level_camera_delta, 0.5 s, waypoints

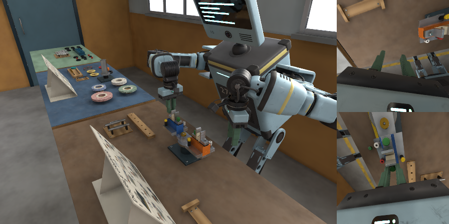R -5 526 1021, 0 100 1, -86 0 -52, 16. L 210 472 685, -1 100 -1, -4 1 100, 43. Base. Camera 701, -2 47 88, 100 3 0

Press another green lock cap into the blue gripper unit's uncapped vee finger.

R500518498500500500484 L501499501 B500500500
